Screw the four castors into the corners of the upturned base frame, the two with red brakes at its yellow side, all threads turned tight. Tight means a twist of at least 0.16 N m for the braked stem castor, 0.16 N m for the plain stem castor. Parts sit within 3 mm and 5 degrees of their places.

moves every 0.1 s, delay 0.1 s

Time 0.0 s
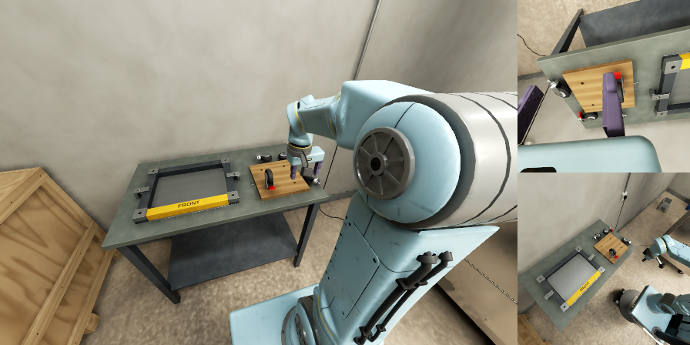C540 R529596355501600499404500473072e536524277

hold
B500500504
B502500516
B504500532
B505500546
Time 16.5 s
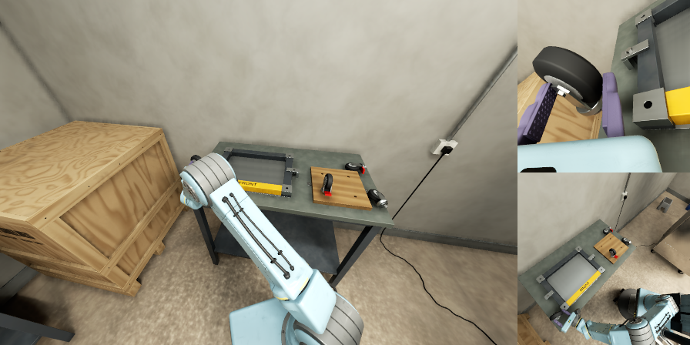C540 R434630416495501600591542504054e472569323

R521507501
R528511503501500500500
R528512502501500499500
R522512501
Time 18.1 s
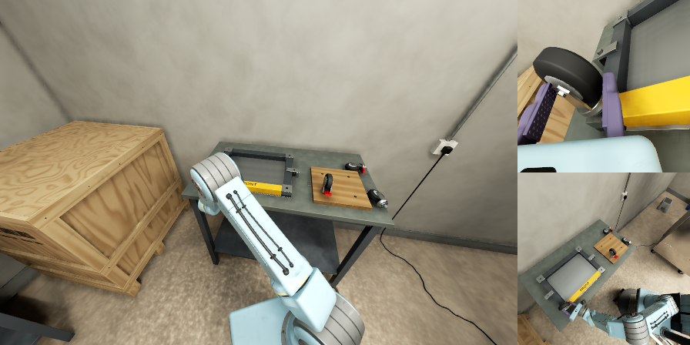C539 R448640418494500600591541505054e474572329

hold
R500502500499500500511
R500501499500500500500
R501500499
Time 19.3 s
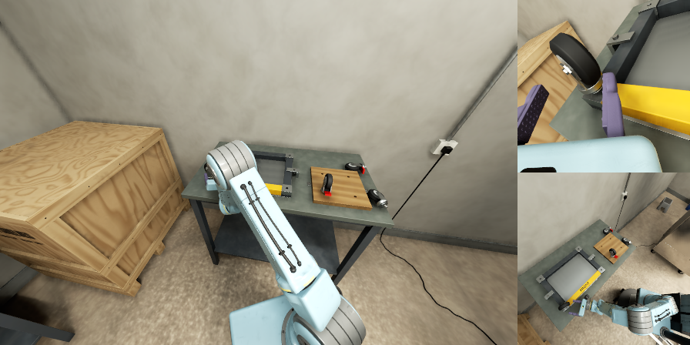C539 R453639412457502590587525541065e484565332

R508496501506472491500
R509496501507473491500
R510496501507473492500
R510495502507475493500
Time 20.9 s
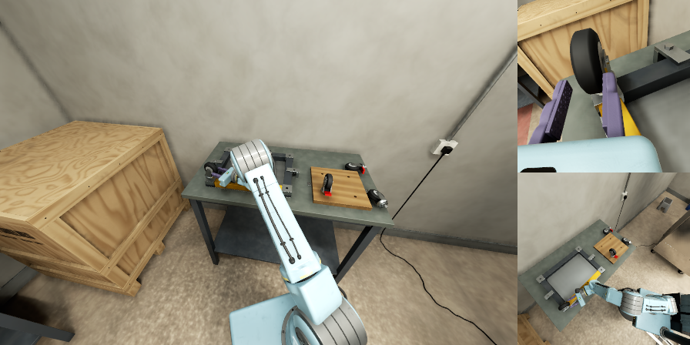C540 R448637418411505546546500589036e495571344

R496500499
hold
hold
R500500500500500500464
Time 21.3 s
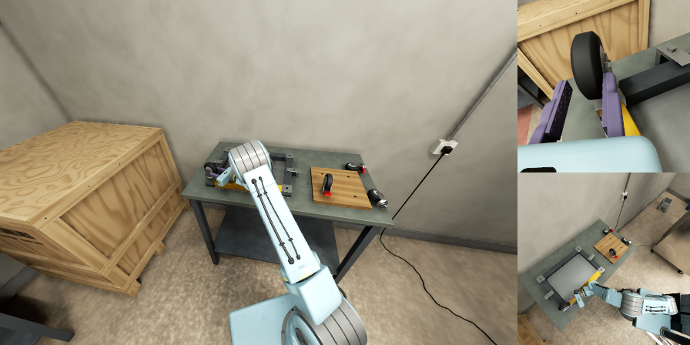C540 R447637418412505546546500589036e494572344

hold
hold
hold
hold
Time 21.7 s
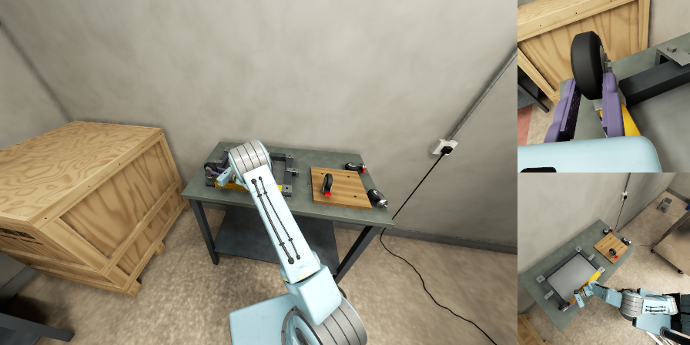C540 R447637418412505546546500589025e494572344

hold
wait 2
R500500502500493500500
R500499505500485500500
R500499506500482500500
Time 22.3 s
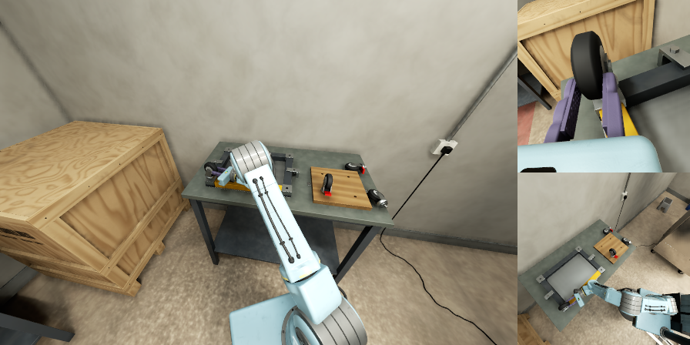C539 R446637419408505540540500592025e495572345

R501498507500484500500
R503497506500490500500
R504495505
R504490505
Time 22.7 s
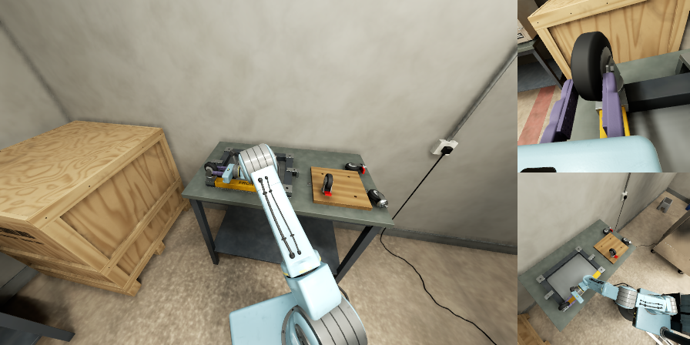C539 R446637420402506521521500598027e499578351

R504486505
R504487505
hold
hold
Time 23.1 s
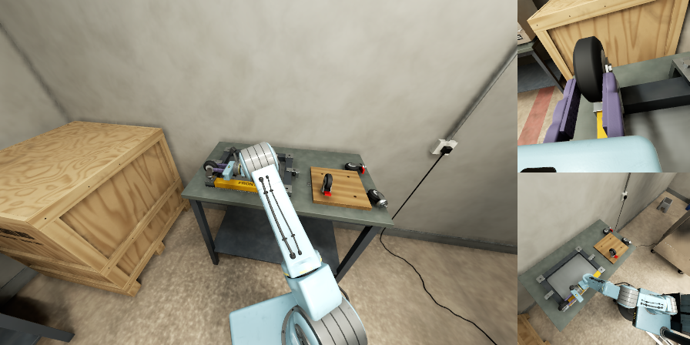C540 R447633421403506522522500598025e500576350

hold
R500490506500503500500
R499481515500506500500
R497478527500512501500
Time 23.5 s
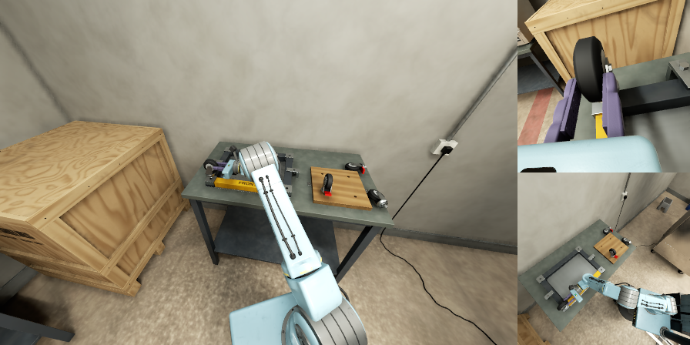C540 R447631423403506524525500597025e500576349

R496481540500518501500
R496486548500523501500
R496492552500526501500
R497500553500527501500
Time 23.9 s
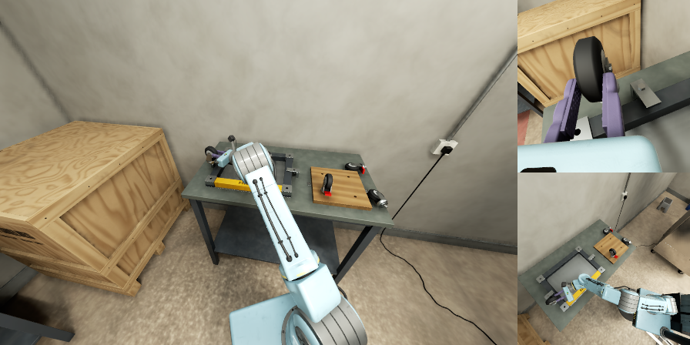C539 R445624441414505551551500586025e496576347

R498506552500527501500
R500512550500524501500
R502516546500521500500
R508516536500514500500
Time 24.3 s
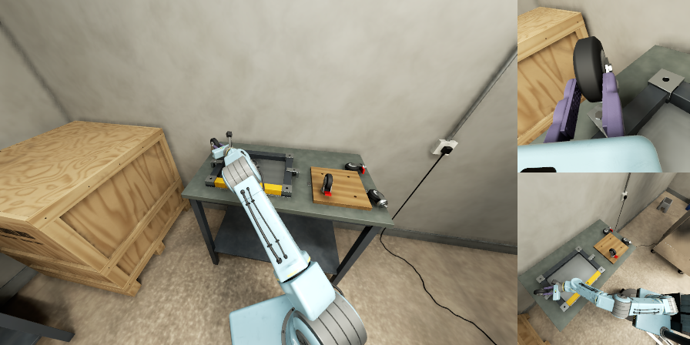C540 R444627463438505579579500562025e487589349

R510513524501507501500
R509508514501503501500
hold
hold
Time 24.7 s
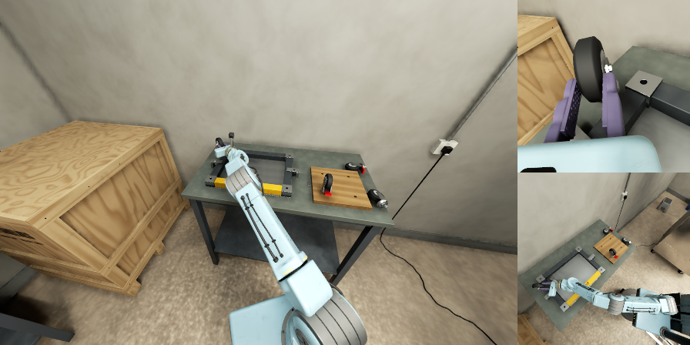C540 R447632473447505584585500553025e487601354

hold
R508499511502505501500
R515498521504510502500
R518500524504512502500
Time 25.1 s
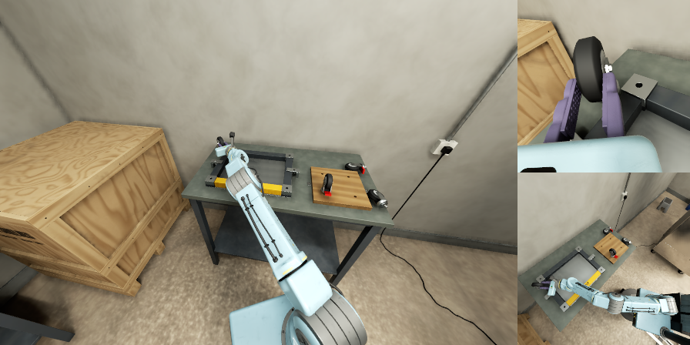C539 R449631476451502587587500549025e487603355

R518500523504512502500
R515502519503508502500
R511504514502504501500
R506502508
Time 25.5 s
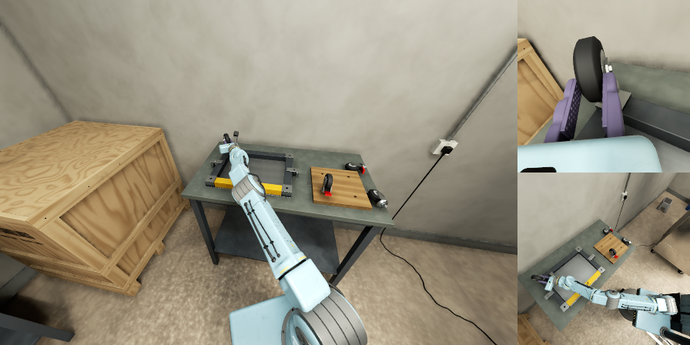C540 R456632485464497593593500536025e491615359

R502501502
hold
R500500500
R500502500
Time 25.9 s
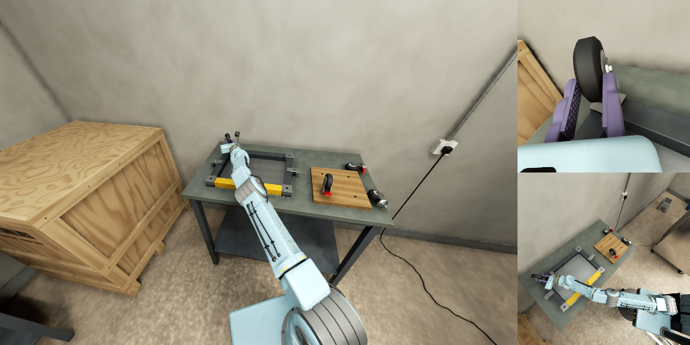C540 R457632486465497593593500535025e493619360

R501502500
R500501500
R500503500
R500505500
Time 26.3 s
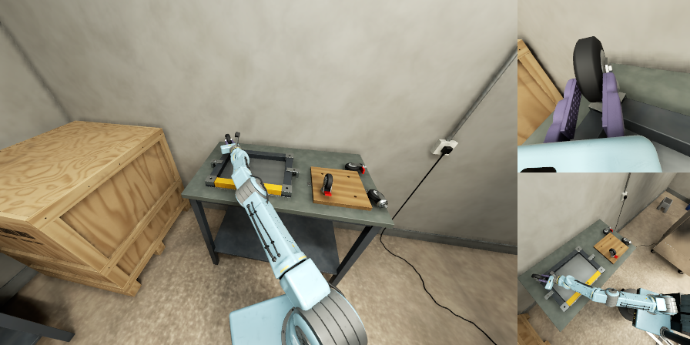C540 R457634486465497593594500535025e493620360

R500505500
R500505500
R501504500
R502503500500500501500
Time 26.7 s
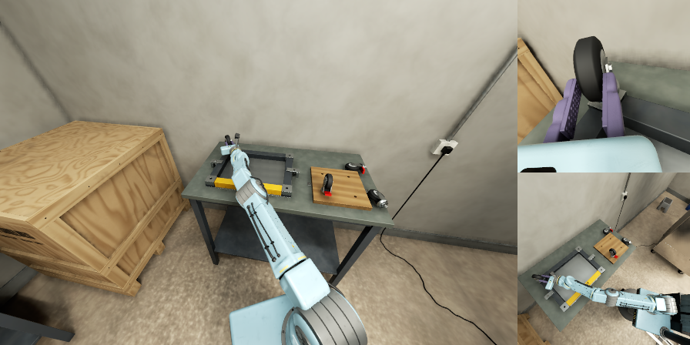C540 R457635486465496593594499535025e494622361

hold
hold
R501502500499500500540
R500500500500500500540
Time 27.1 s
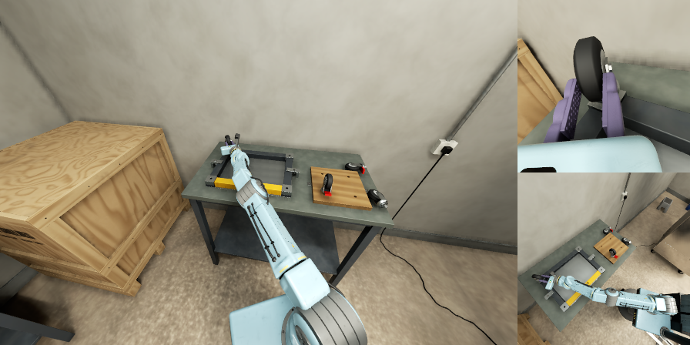C539 R457635486464496593593499536025e494623361

R502500500500500500540
R503500498500500500540
R508502493499502500500
R512505487498503500500
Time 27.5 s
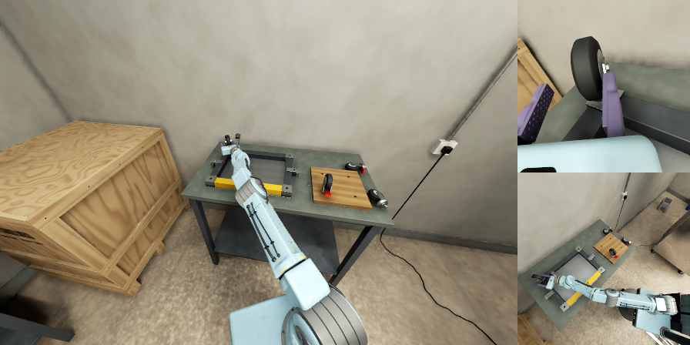C540 R458635486465496593594499535066e493621361

R516507486496506500500
R524513491493511499500
R528517496491515498500
R529520497490516498500
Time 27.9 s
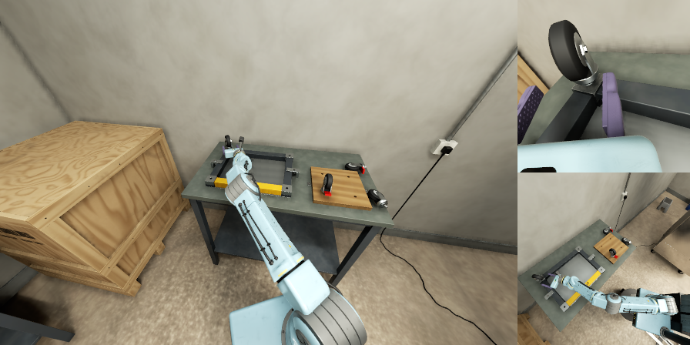C539 R467640481476504597597501524072e486611356

R528519501490515498500
R524519511491514499500
R517517517493511499500
R507513515
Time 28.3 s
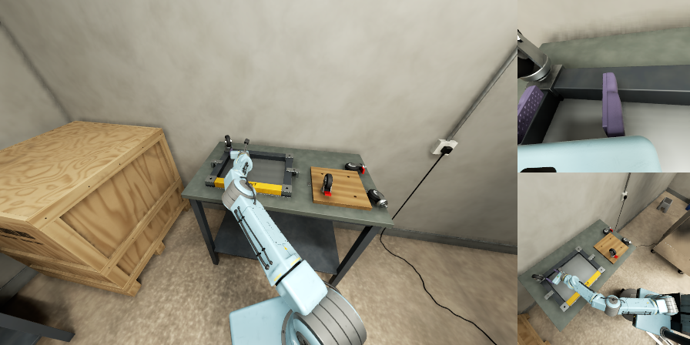C539 R478647484498517599600501502072e483616354

R501505511
R500501510
R499501510
R500500511
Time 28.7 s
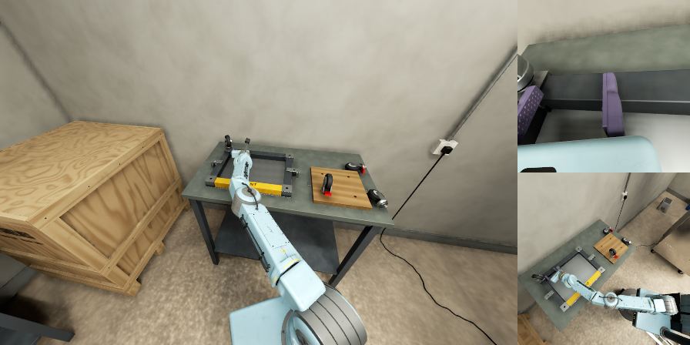C539 R479649489501518598600500499072e488628358

R497504507499500500500
R487507499
R477504493
R473500490
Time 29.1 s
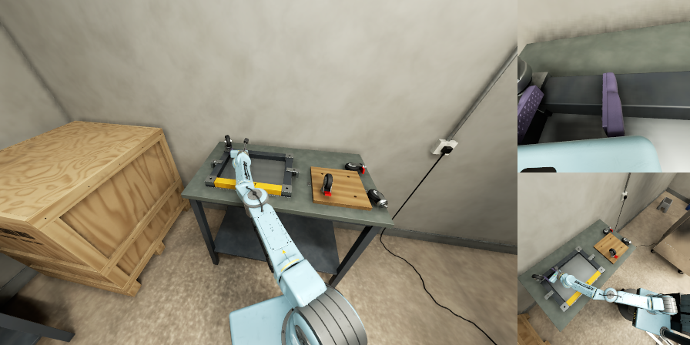C540 R475650490501519598600500499072e498635362

R478498491
R489497492
R508497495
R520500497
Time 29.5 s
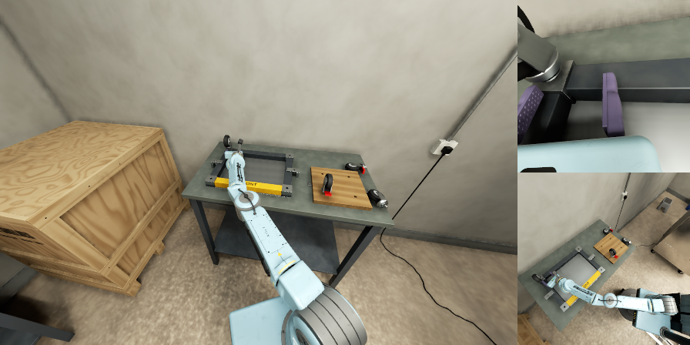C539 R470649487501519598600500499072e490635358

R517501502
R513500509
R514499515
R507502511
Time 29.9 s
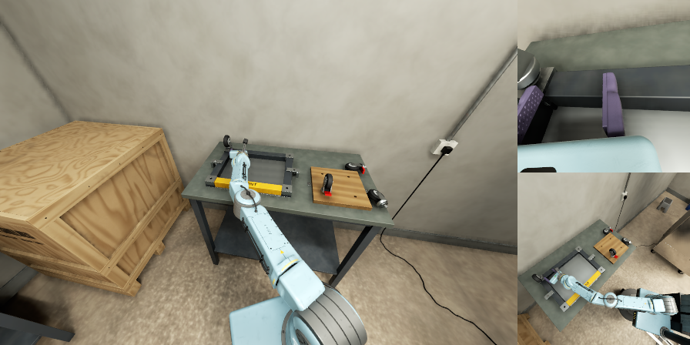C540 R477649489501519598600500499072e489632358

R490504500
R476502493
R472500490
R481498492
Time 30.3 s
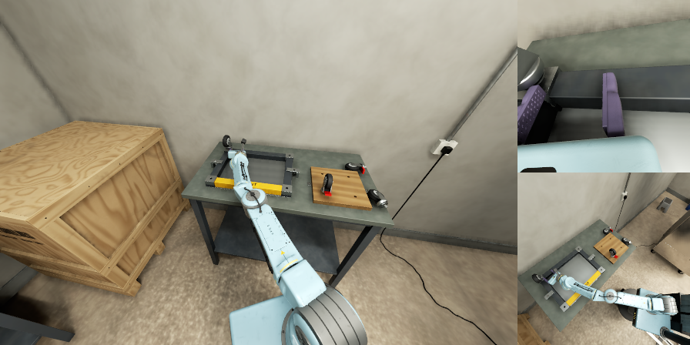C539 R472650489501519598600500499068e497635362

R494497493
R513497495
R520501497
R515502503
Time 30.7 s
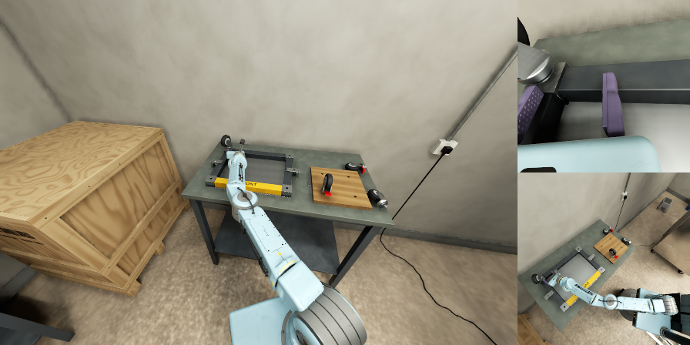C539 R473649487501519598600500499072e487633357

R513501511
R513499515
R504502509
R488503499
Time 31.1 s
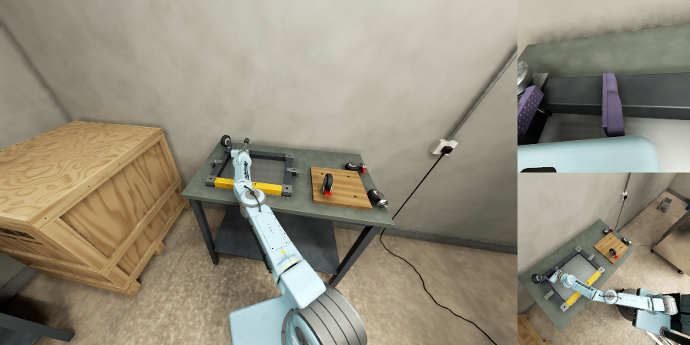C540 R478649491501519598600500499072e494634360

R476502492
R474500490
R481498492
R496497494
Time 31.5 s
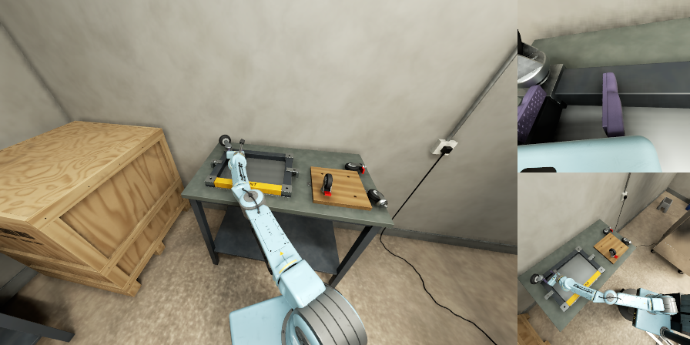C540 R470650488501519598600500499071e495636361

R515497495
R519501497
R514502504
R513501512
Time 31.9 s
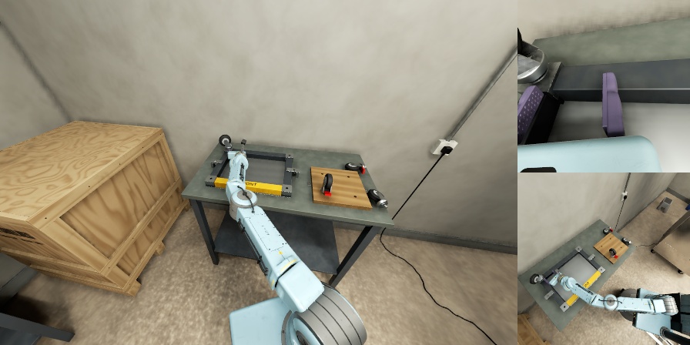C539 R474650487501519598600500499072e485631356

R513499515
R503502508
R487504498
R475502491
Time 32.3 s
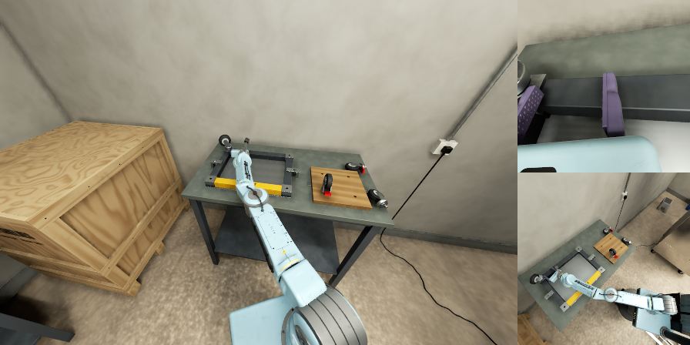C540 R477650491501519598600500499072e498635362

R474500490
R481497492
R497497494
R515498495
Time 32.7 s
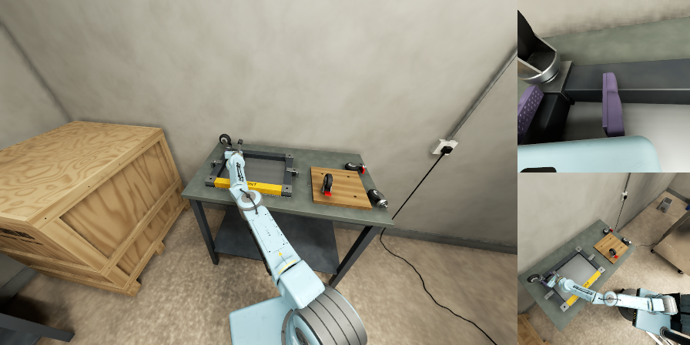C540 R469649487501518598600500499072e493635360

R518501496
R509502497
hold
hold
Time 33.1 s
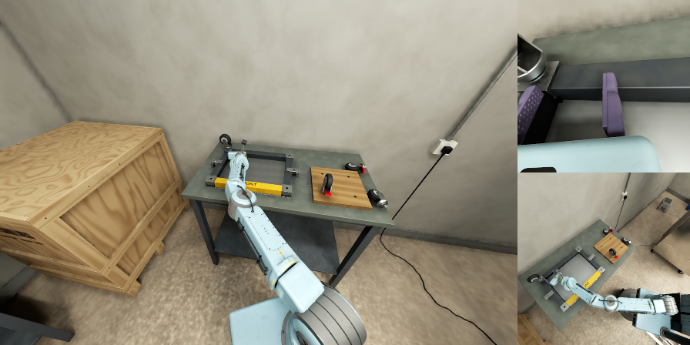C540 R474650486501519598600500499072e484630356

hold
R500500500
R501500501
R504499505
R507499509
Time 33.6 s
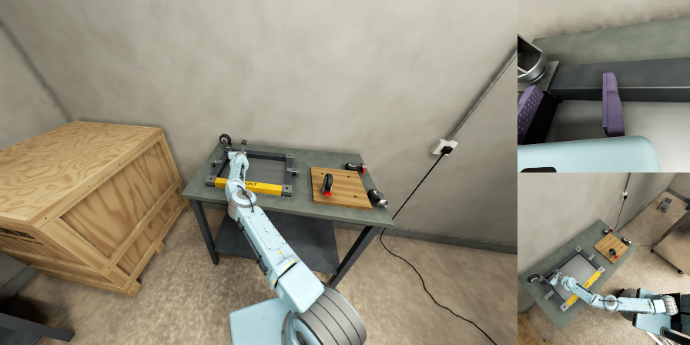C539 R474650486501519598600500499072e484630356

R507499510
R506497511501500500500
R506496511
R502504505499500500500e537500514
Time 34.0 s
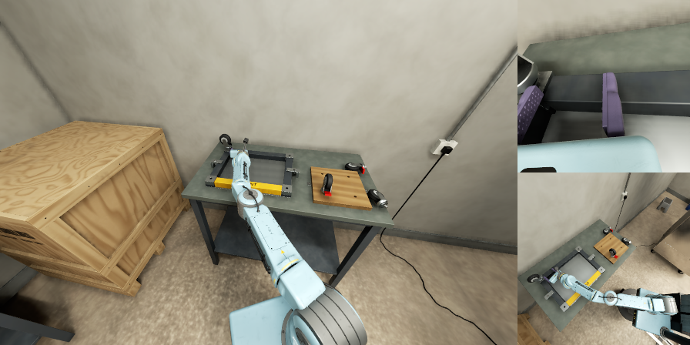C539 R477648490501518598600500499072e494634361

R488506496e511499504
R475503491e493499498
R473500490
R477496492501499500500e473502490
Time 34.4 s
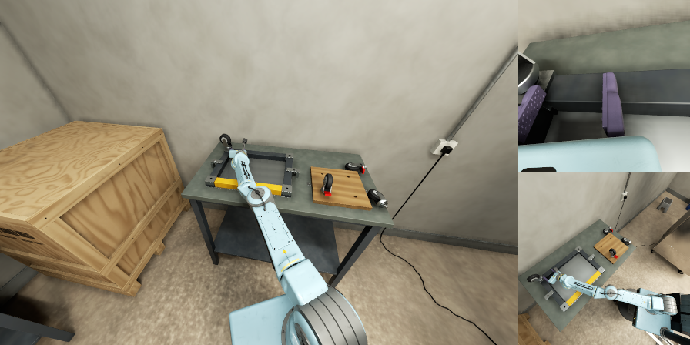C539 R474650490502519598600500498067e502634364

R490494495e461501483
R504495495
R515501496
R514502497
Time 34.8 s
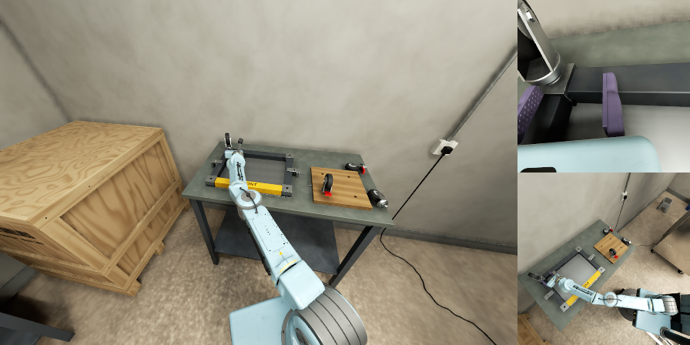C539 R470648488501518598600500499072e490634359

R511500498
R509500502
R508500508
R509501510
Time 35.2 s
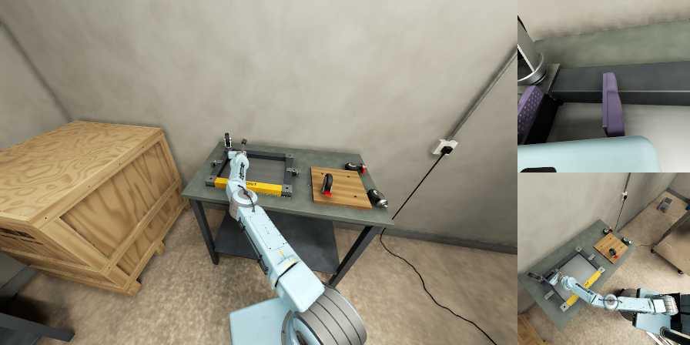C539 R475649487501518598600500499072e486630357

R507497511
R506498510
R499505503e533505512
R484507495499500500500e509501502
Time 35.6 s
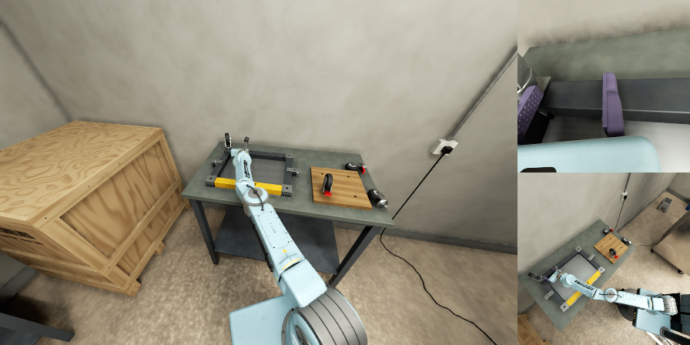C540 R478648492501518598600500499072e499634363

R475502491e490500496
R473499490e485499495
R478494493501499500500e477498490
R493494495e462498484
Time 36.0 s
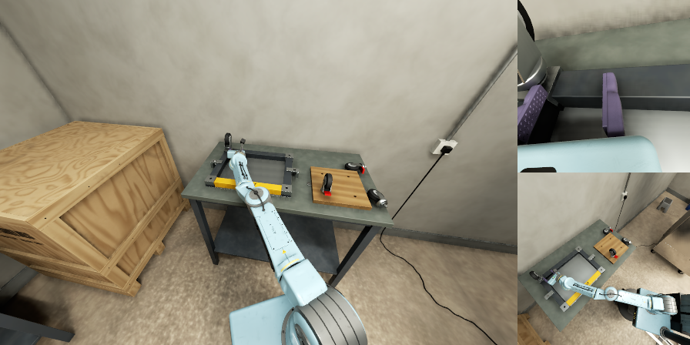C539 R471650489501519598600500499066e500634363

R508495496
R514501496
R513502497
R511500498
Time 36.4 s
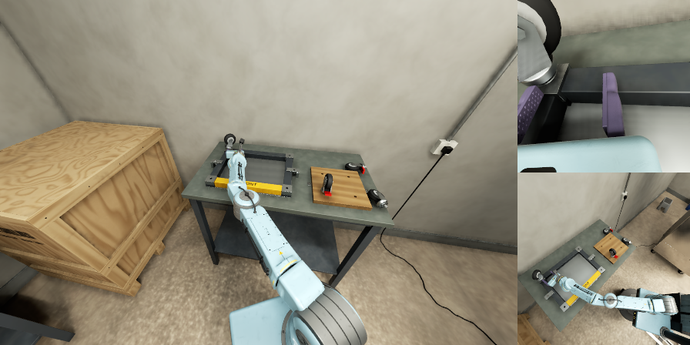C540 R472649487501519598600500499072e487632357

R510501503
R508500508
R508501511
R508497512
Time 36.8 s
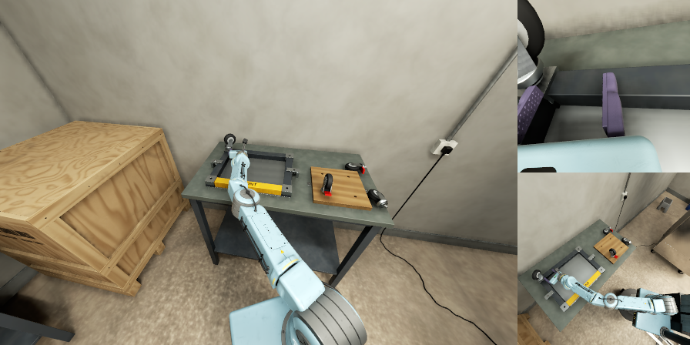C540 R476649488501519598600500499072e489631358

R506501508e543509518
R494505500e527504510
R478508492e506503502
R473506490
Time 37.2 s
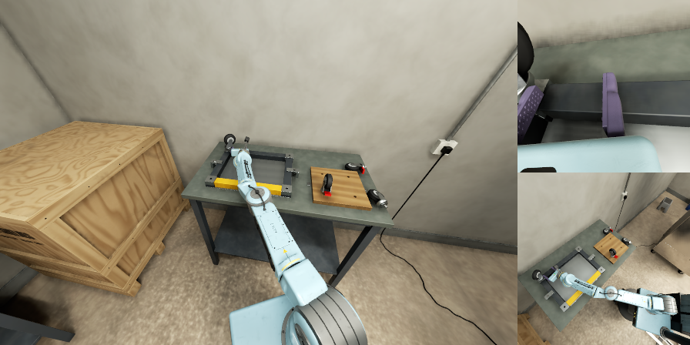C539 R477648491501518598600501499072e502634364

R473500490
R484496494e470500489
R503498497
R513501495
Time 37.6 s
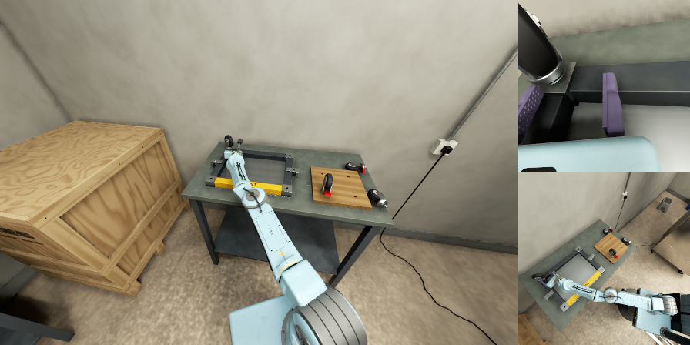C540 R468648488500518598600501500072e496634361

R512503495
R512499497
R511499500
R509500505
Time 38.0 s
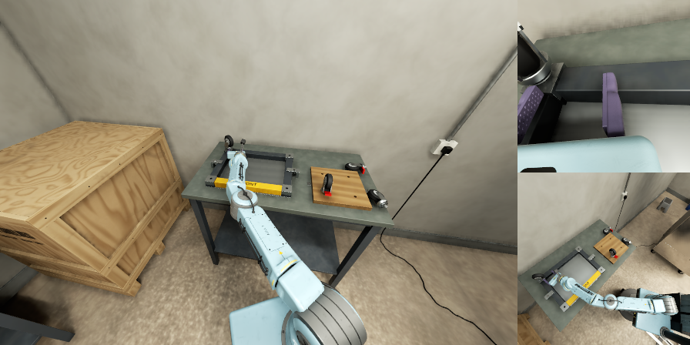C539 R473649487501519598600500499072e485631356

R509500510
R508499512
R508499511
R502502505e539506516
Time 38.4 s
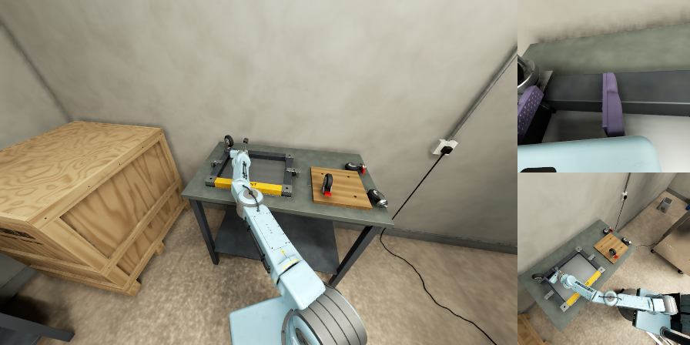C540 R477649490501519598600500499072e493633360

R488505497e519503507
R475506491e499501500
R473502490
R476498492e478501492
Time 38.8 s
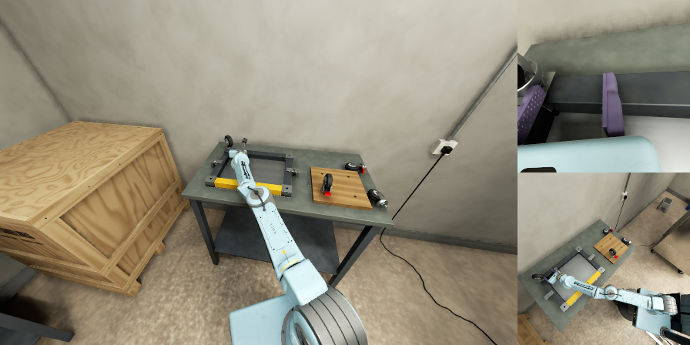C539 R474649490501518598600501498067e501634364

R490497495e466500485
R509499496
R514503495
R512503496
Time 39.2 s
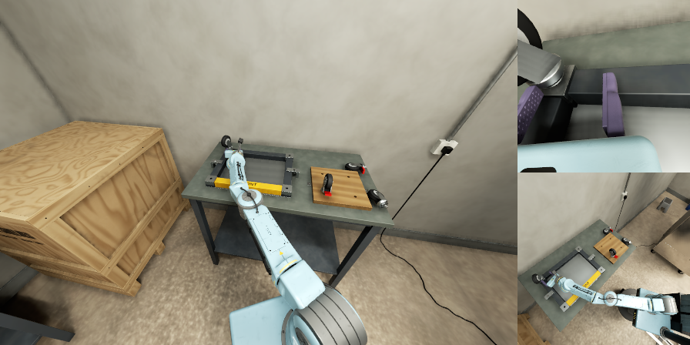C539 R470648488500518598600501499072e490634359

R513499498
R510499502
R508500507
R509501510
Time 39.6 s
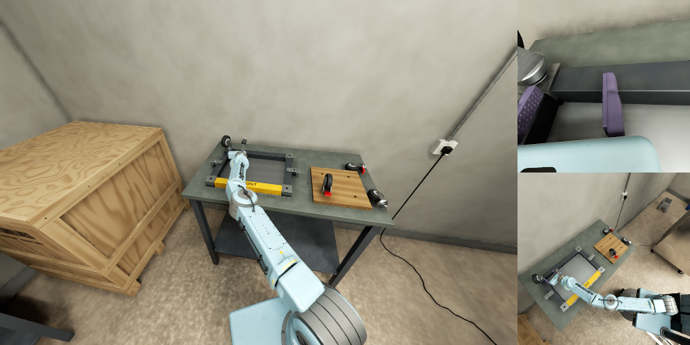C539 R475649487501519598600500499072e486630357

R508497512
R507499511
R498505503e532505513
R483506494e506503503
